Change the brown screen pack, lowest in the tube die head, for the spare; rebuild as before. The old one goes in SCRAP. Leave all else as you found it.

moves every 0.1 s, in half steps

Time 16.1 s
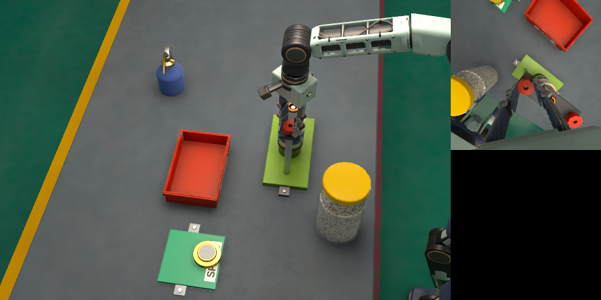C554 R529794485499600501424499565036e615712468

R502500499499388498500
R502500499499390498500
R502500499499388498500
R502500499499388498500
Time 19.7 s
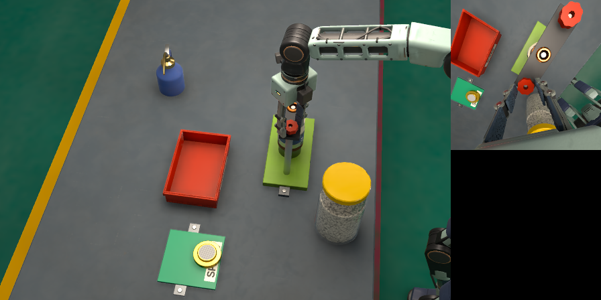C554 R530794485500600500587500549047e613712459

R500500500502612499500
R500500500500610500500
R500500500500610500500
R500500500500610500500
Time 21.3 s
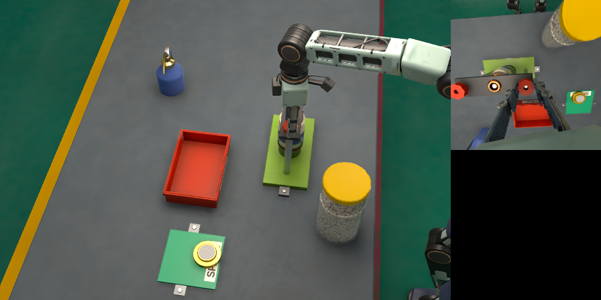C554 R530794485500600500503500400037e608714448

hold
hold
R500500500500492500500
R500500500498454501500
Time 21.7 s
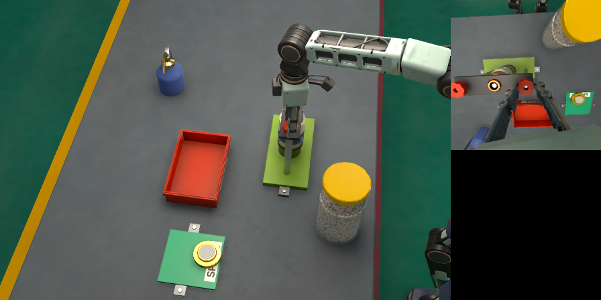C554 R530794485500600500510500401036e609714448

R500500500498412501500
R500500500498394501500
R499500498498390501500
R500500497498388501500
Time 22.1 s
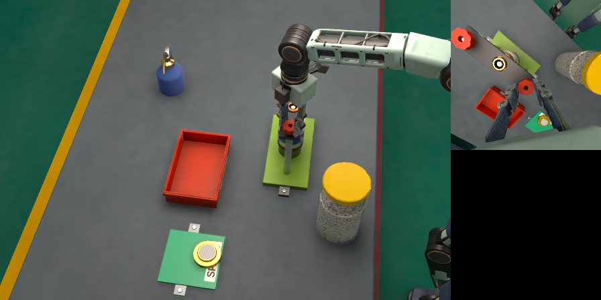C554 R530794485500600501570501429036e610713452

R500500497497388500500
R500500497497388500500
R500500497497388500500
R500500497497390500500
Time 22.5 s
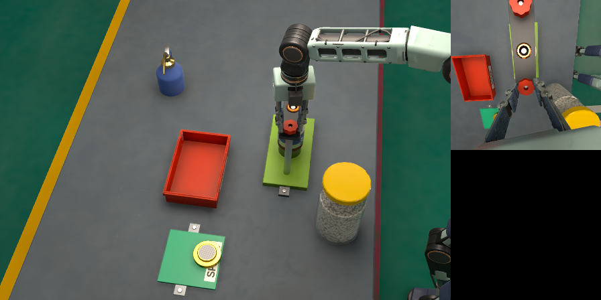C554 R530794485499600501599500514036e612712456

R500500497497390500500
R503500498497388500500
R503500498497386500500
R503500498499390498500
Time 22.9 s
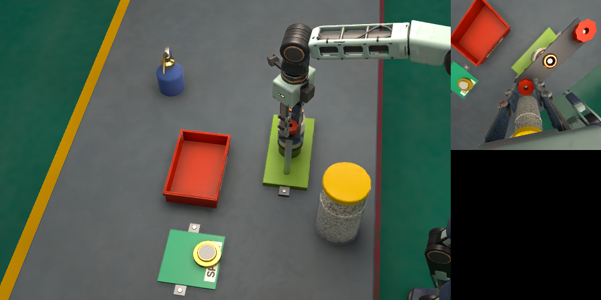C554 R529794485499600501556500583036e613711461

R503500498499390498500
R503500498499388498500
R503500498499390498500
R504500499499388498500
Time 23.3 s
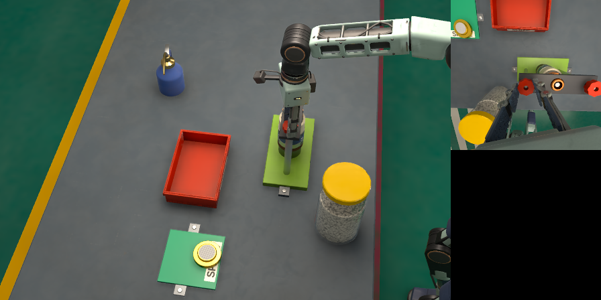C554 R529794485499600501477499597036e614711465

R504500499499388498500
R504500499499390498500
R503500500499390498500
R503500500499390498500
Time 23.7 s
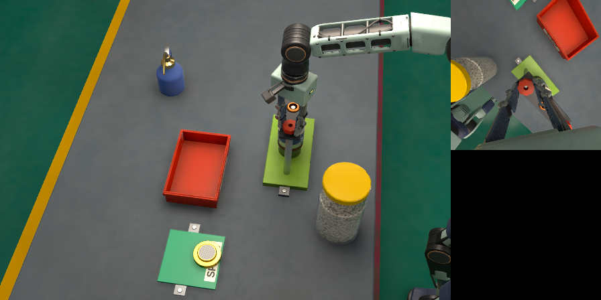C554 R529794484499600500412499548036e615712469

R503500500499388498500
R503500500499390498500
R503500500500390500500
R503500500500388500500
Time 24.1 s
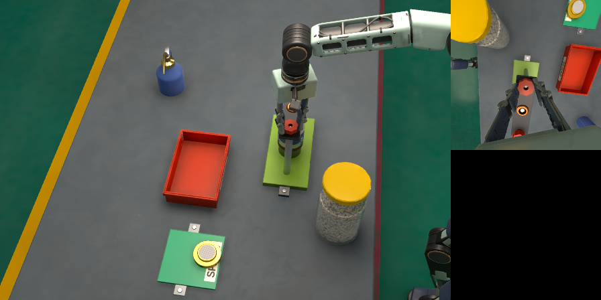C554 R530794484499600500402500478036e616713474

R501500502499390498500
R500500500498390501500
R500498500498396501500
R500498500500436500500
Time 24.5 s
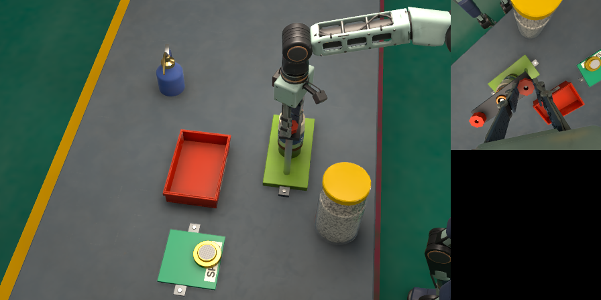C554 R530794485500600500448500415036e616714478

hold
hold
R500500500500500500500
R500500500500500500510
hold
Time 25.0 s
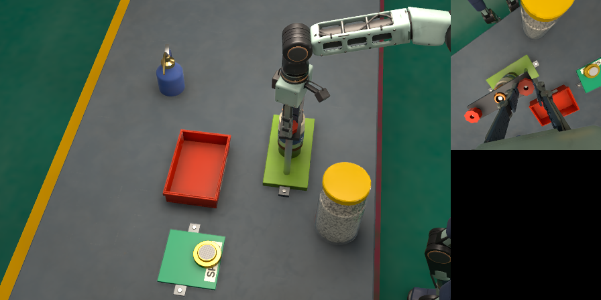C554 R530794485500600501458500409037e616715479

hold
hold
R500500500500508500500
R500500500500546500500
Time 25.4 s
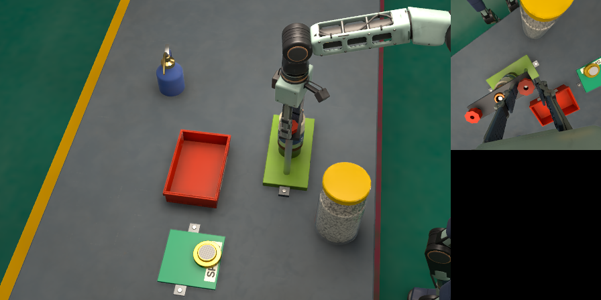C554 R530794485500600501456500410047e616715479

R500500500500586500500
R499500498500608500500
R500500500499610498500
R500500500499612498500
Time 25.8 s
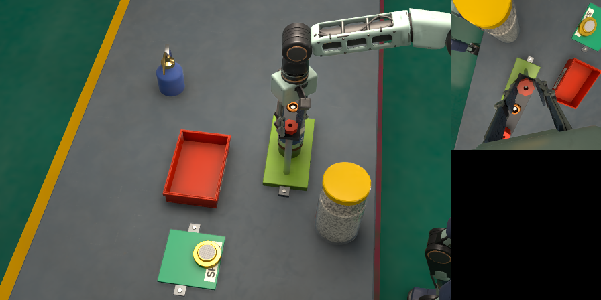C554 R530794485500600500408500461047e616713475

R500500500502612499500
R502500499502612499500
R502500499502614499500
R500500500502612499500
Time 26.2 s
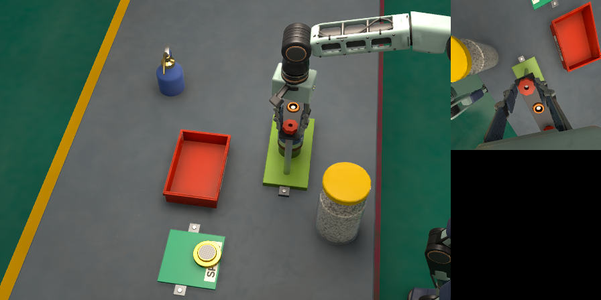C554 R530794484500600500406500533047e615712470

R498500501500612500500
R500500500500612500500
R500500500500610500500
R500500500502612499500
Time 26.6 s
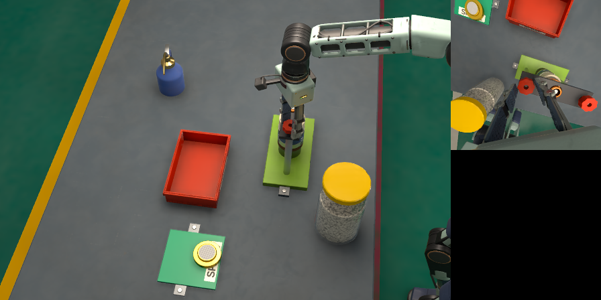C554 R530794485499600500470500596047e614711466

R500500500502612499500
R500500500500612500500
R500500500500612500500
R500500500500610500500
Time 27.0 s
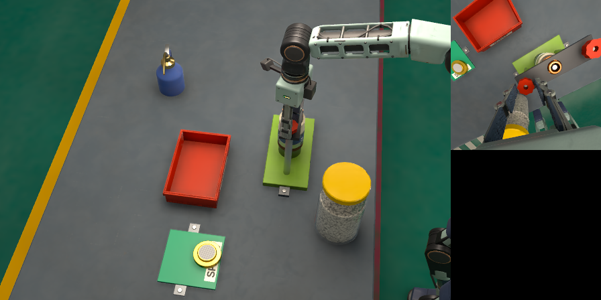C554 R530794485500600500551500586047e613711461

R500500500500610500500
R500500500502610499500
R500500500500612497500
R500500500500610500500
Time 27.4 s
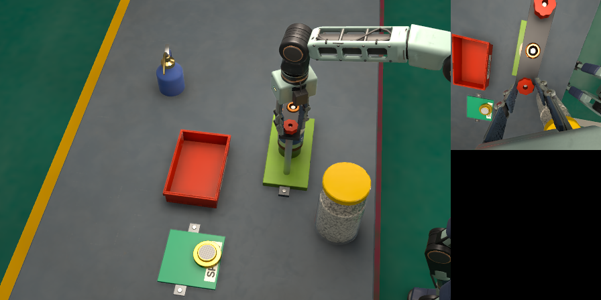C554 R530794484500600500598500521047e612712457

R500500500500612500500
R500500500500612500500
R500502500502612499500
R500502500502612499500
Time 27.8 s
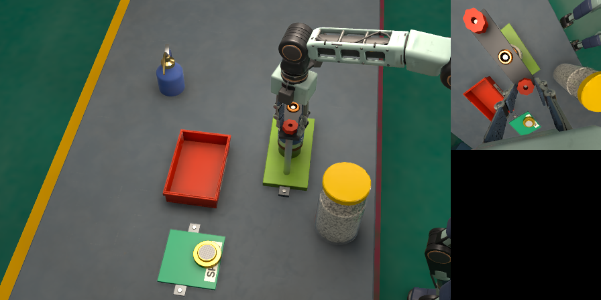C554 R530794485500600500581500442047e610713453

R500500500502610499500
R500498500500612500500
R500500500501604502500
R500500500502564499500
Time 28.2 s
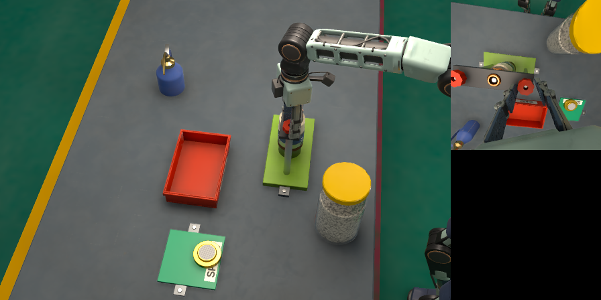C554 R530794485500600500513500401047e609714448

R500500500500522500500
R500500503500504500500
R500500500500500500460
R500500500500498500460
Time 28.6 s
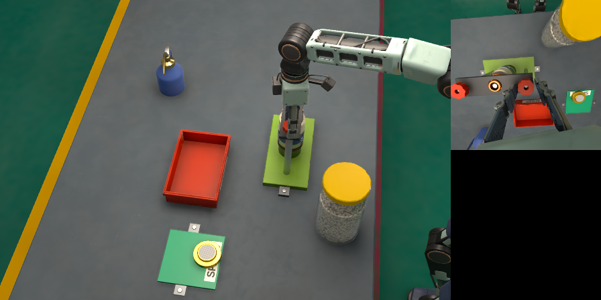C554 R530793485500600500503500400046e609714448

R499500498500498500460
R500500500500500500460
hold
hold
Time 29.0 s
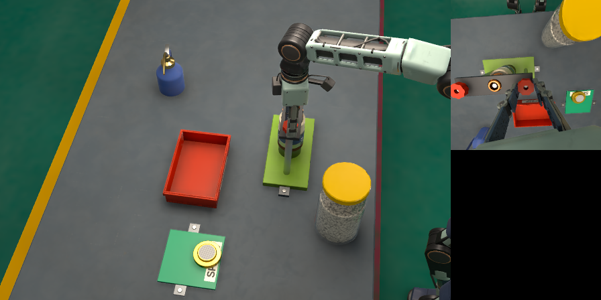C554 R530794485500600500503500400037e609714448

R500500500500492500500
R500500500500454500500
R500500500500412500500
R500500500500394500500
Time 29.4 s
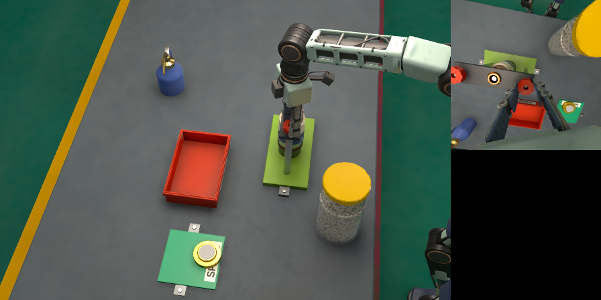C554 R530794485500600500536500407037e609713450

R502500499498390501500
R502500499498390501500
R502500499500388500500
R502500499500388500500
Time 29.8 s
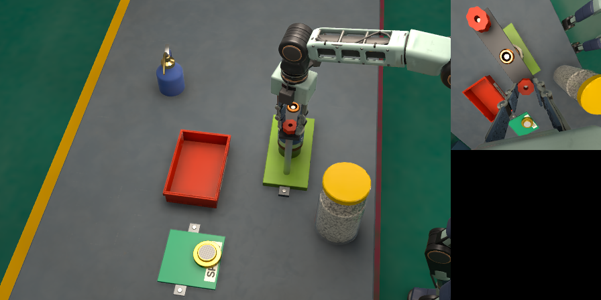C554 R530793485500600501593500463037e611712454

R502500499497388500500
R502500499497388500500
R502500499498388501500
R502500499497392500500
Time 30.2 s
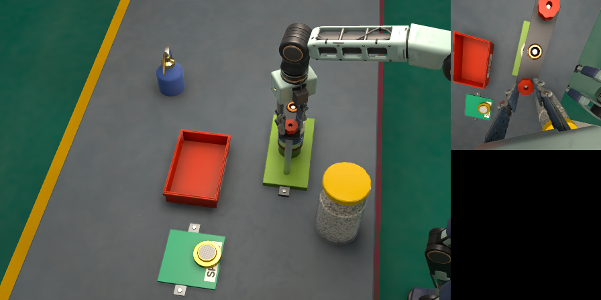C554 R529793485500600501590500544037e612712458

R502500499497390500500
R503500498498388501500
R503500498498388501500
R502500499497390500500
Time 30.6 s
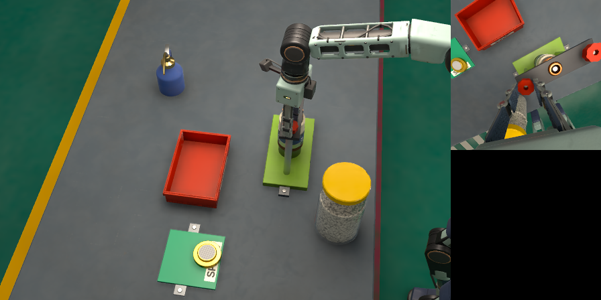C554 R530793485499600501528500596037e614711462

R502500499499390498500
R502500499499388498500
R502498499500390500500
R502498499498388501500
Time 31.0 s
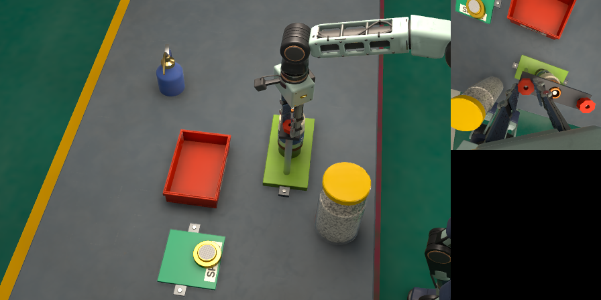C554 R529793485500600500457500591037e615712467

R502496499498388501500
R503496500500388500500
R502498499500390500500
R500498500500390500500
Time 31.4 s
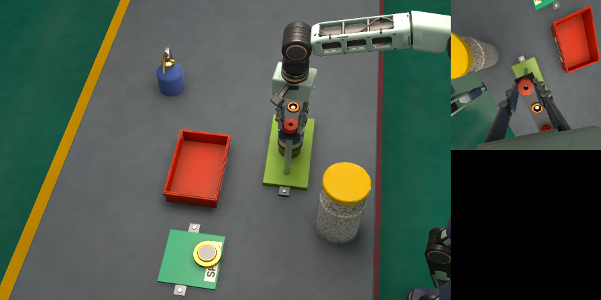C554 R530793484499600500402499520037e616712471

R500498500500388500500
R500498500498388501500
R500496500498390501500
R500496500500388500500
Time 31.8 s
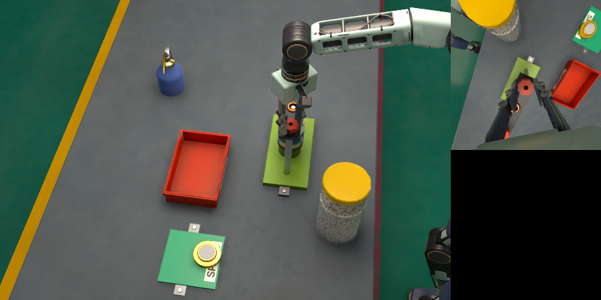C554 R530792484500600500420500441037e616713476

R500498500500396500500
R500500500500436500500
R500500500498478501500
hold
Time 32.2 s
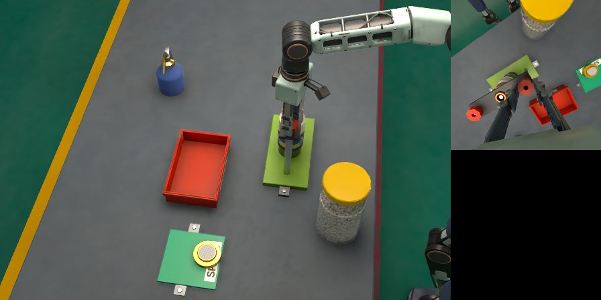C554 R530792485500600500458500409037e617714479

hold
R500484500
R497468500500508500500
R490458497502534499500
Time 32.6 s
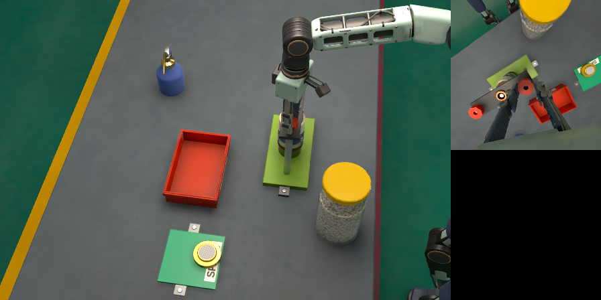C554 R530790485500600500457500410037e617714478

R483460493502560499500
R474484474502574499500
R473514455499576498500
R467540437500588500500
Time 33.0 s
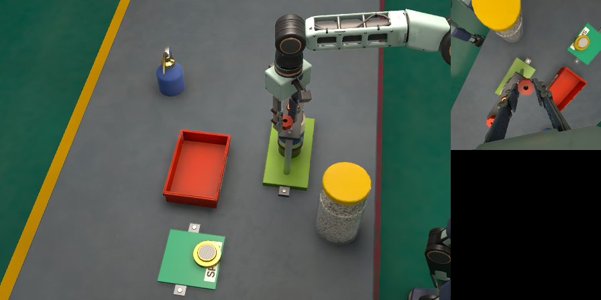C554 R525785479500600500418500443037e612716473

R464556430500600500500
R465568431502606499500
R468574442502608499500
R473584455501608502500
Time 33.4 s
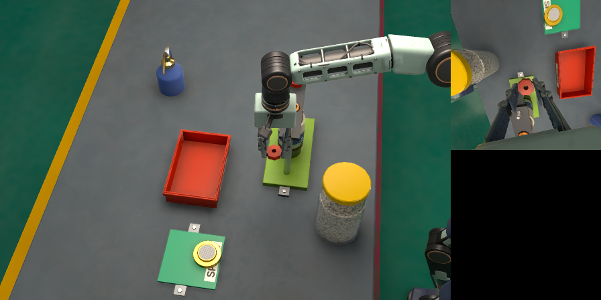C554 R517799465501600500401501516037e604721464

R480588465501606502500
R485594472500608500500
R484596475500608500500
R482598476500608500500
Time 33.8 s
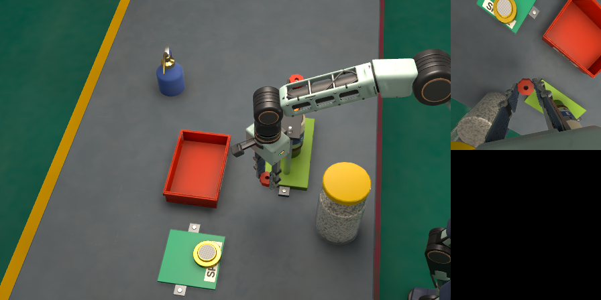C554 R513819459501600500442500581037e598728457

R484596477501608502500
R485592479501598502500
R489580481501582502500
R493566487500552500500
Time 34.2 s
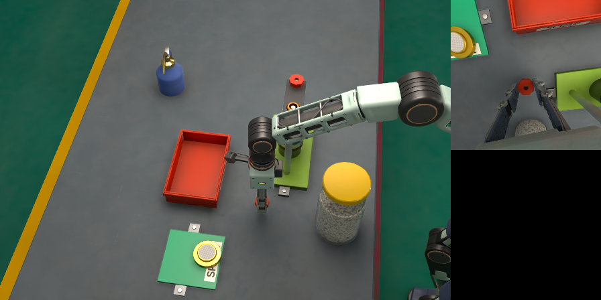C554 R510839454500600500511500599037e591737451

R496548495500520500500
R498532501
R500522500
hold
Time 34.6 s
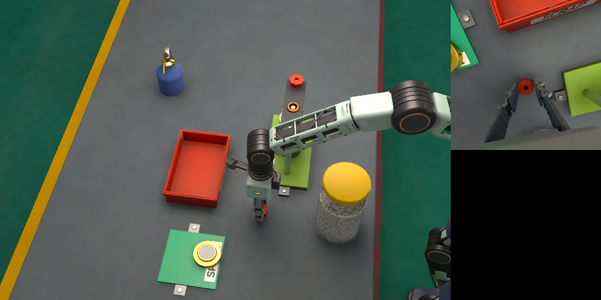C554 R509847453500600500519500598037e589742450

R500504500
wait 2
R500502500
R500500500500500500516
hold
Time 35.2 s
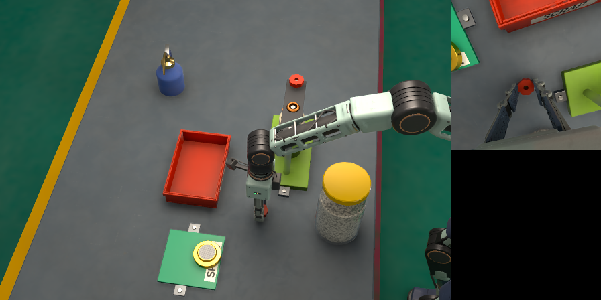C554 R509847453500600500520500598038e589742450

hold
hold
R500496500
R500482500
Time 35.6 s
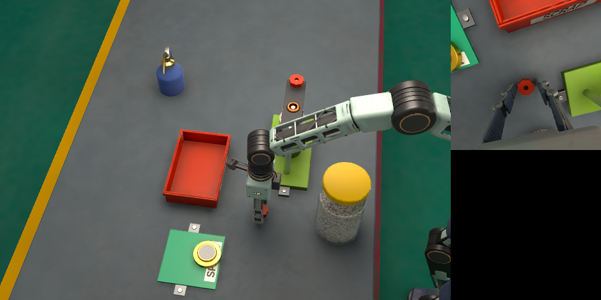C554 R509847453500600500519500598053e589741450

R501464502500504500500
R502438506500524500500
R504418512500548500500
R504402519500570500500
